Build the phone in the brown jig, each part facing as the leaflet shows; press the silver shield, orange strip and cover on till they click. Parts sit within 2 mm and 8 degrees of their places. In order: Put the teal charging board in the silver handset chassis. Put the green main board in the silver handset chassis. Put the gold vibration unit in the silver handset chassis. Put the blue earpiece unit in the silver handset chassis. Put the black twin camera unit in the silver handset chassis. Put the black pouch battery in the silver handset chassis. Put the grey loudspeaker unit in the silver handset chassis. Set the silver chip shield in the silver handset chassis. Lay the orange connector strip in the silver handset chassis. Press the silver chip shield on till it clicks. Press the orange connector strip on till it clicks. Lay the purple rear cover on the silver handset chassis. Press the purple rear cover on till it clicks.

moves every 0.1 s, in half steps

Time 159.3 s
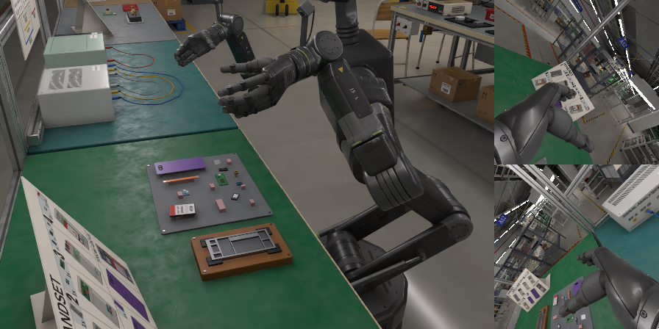C528 R458595614499516401403525505096t515488623i521606624m504606625r487607622l472604602e514650686 L489569461401515500498489599096t515512623i521394624m504394625r487393622l472396602e574620454

R501498501 L501498501
B499503501
B498511505
R503498500 L503498500 B496522511
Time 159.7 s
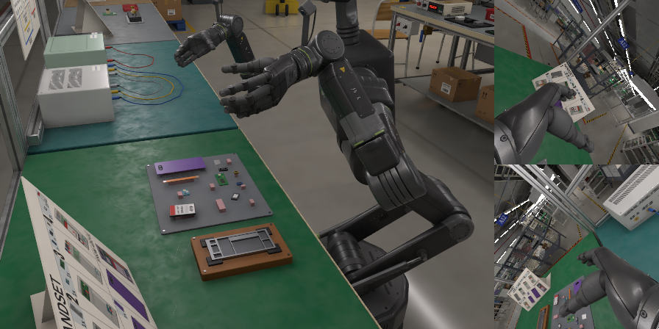C528 R458595611500516401403525504096t515488623i521606624m504606625r487607622l472604602e514650684 L491569459401515499498489599096t515512623i521394624m504394625r487393622l472396602e575620452

B493533516
B491543521
B489552525
B488558528
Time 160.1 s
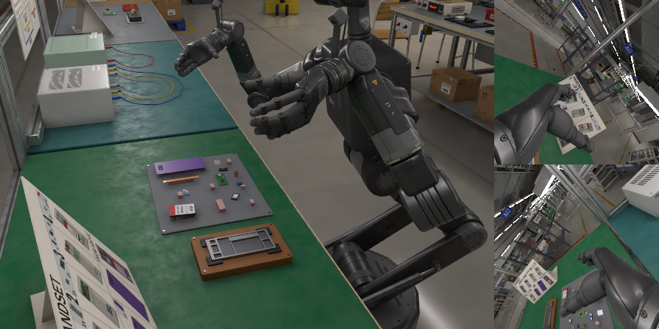C528 R463595583506516402403525498096t515488623i521606624m504606625r487607622l472604602e513650663 L504569434401515493491489599096t515512623i521394624m504394625r487393622l472396602e587620435

B487561529
B486563530
B486563531
B487562530
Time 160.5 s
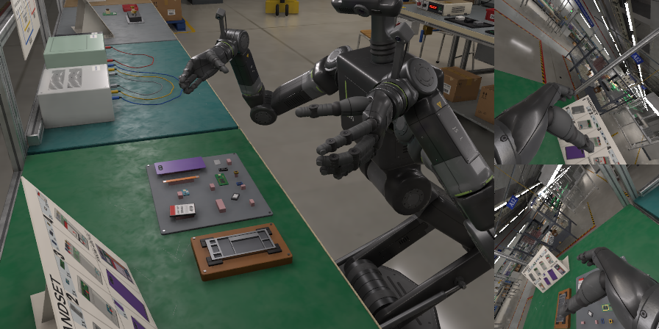C528 R472595546515516402404525490096t515488623i521606624m504606625r487607622l472604602e515650631 L526569401402515484483489598096t515512623i521394624m504394625r487393622l472396602e608620410

B488557528
B489551524
B491542520
B494533516
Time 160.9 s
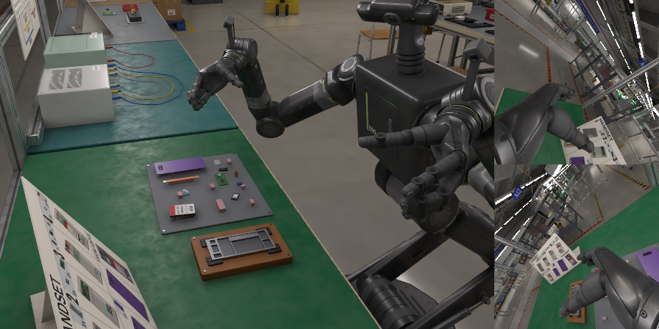C528 R481595519521517404405524483096t515488623i521606624m504606625r487607622l472604602e519650604 L545569377404515478476488596096t515512623i521394624m504394625r487393622l472396602e628619391

B496523511
B498511506
hold
hold
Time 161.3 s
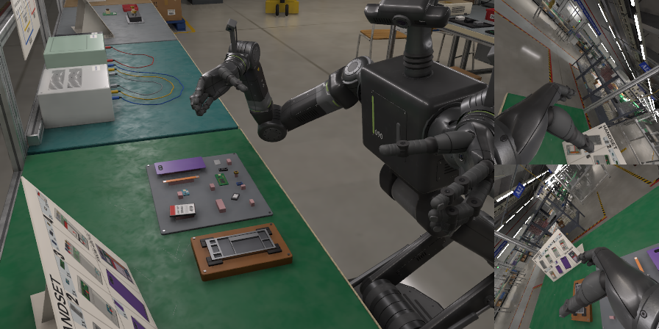C528 R483595513523516404405525482096t515488623i521606624m504606625r487607622l472604602e520650597 L549569373404515476475489596096t515512623i521394624m504394625r487393622l472396602e633619386

hold
hold
hold
hold
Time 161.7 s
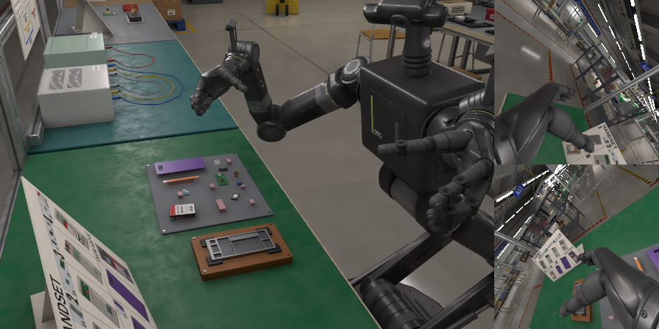C528 R483595513523516404405525482096t515488623i521606624m504606625r487607622l472604602e519650597 L549569373404515476475489596096t515512623i521394624m504394625r487393622l472396602e633620386

hold
hold
hold
Ri499500500m500490500r500497501
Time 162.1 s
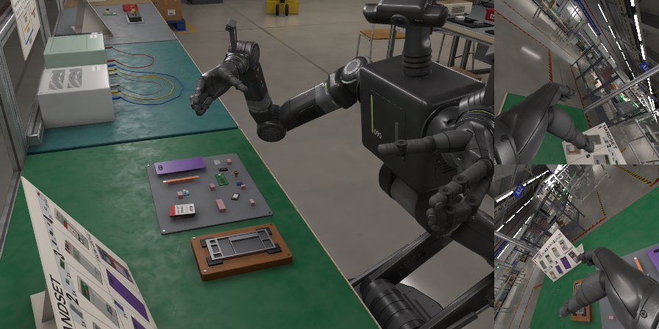C528 R483595513523516404405525482096t515488623i521606624m504606625r487607622l472604602e519650597 L549569373404515476475489596096t515512623i521394624m504394625r487393622l472396602e633620386

Ri497500500m500466493r500476499l501488505
Ri495500500m501446471r501442481l505457504
Ri495500500m502453457r502442455l507438480
Rm501476463r503465451l505452456
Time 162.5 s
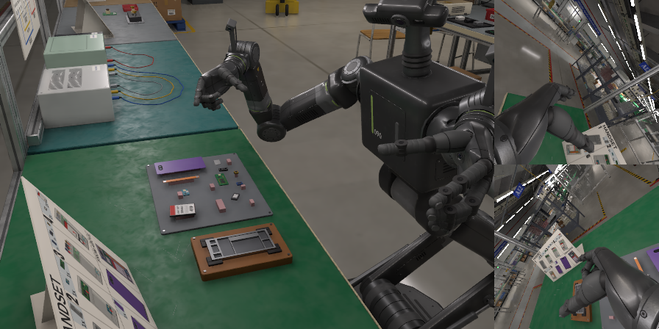C528 R483595513523516404405525482075t515488623i516605624m505551597r489548600l476557604e519650597 L549569373404515476475489596096t515512623i521394624m504394625r487393622l472396602e633620386

Rm501493482l502481459
Rm501498493l500499478
Rm500499495l500501493
Rm500500496r500501496l501501497
